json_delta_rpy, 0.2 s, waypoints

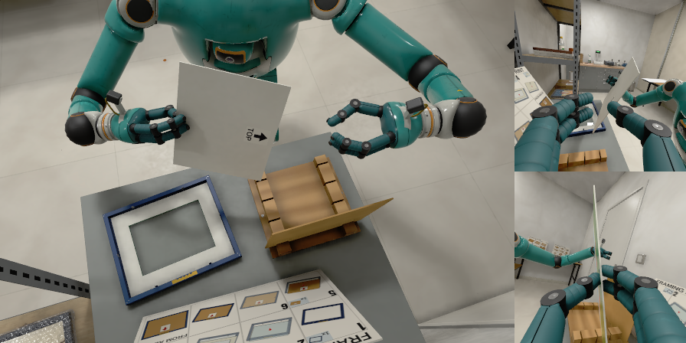R 458 -118 258, 13 96 26, 92 -22 34, 0, tips 0 -6 145, 12 7 146, -12 7 146. L 524 179 307, 3 -100 -6, -100 -4 6, 19, tips 0 18 145, 12 -18 147, -12 -17 147. Camera 852 1 858, -42 4 -91, 6 100 2

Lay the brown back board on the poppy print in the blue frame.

{"right": {"position": {"x": 10.9, "y": -15.8, "z": -11.0}, "rotation": {"roll": -6.9, "pitch": -4.8, "yaw": -3.7}, "thumb": {"thumb_x": 0.0, "thumb_y": 20.8, "thumb_z": -11.8}, "index": {"index_x": 0.0, "index_y": -16.9, "index_z": -8.7}, "middle": {"middle_x": 0.0, "middle_y": -15.9, "middle_z": -7.8}}, "left": {"position": {"x": 29.4, "y": 8.4, "z": -8.1}, "rotation": {"roll": 9.6, "pitch": 1.3, "yaw": 2.1}, "thumb": {"thumb_x": 0.0, "thumb_y": -0.3, "thumb_z": -0.1}, "index": {"index_x": 0.0, "index_y": 0.0, "index_z": 0.2}, "middle": {"middle_x": 0.0, "middle_y": 0.1, "middle_z": 0.1}}}
